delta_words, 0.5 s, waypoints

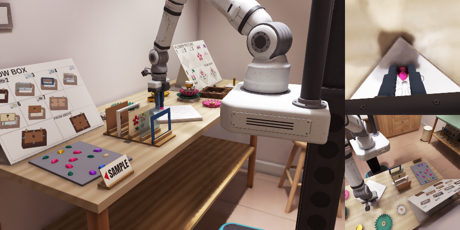R -61 407 1404, 0 100 0, 55 0 84, 19. Base. Camera 1200, 0 31 95, 100 0 0

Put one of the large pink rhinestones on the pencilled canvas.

R down 3 open 4
